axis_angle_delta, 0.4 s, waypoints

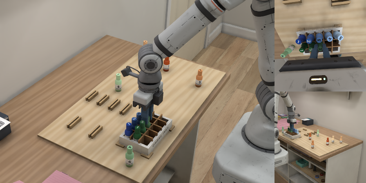R 398 227 85, 0 0 -100, 4 -100 0, 16. Camera -103 1093 894, 43 -69 -58, -84 -55 3

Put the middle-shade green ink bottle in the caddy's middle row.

position: 0.0 0.0 0.0; gripper: 3.1
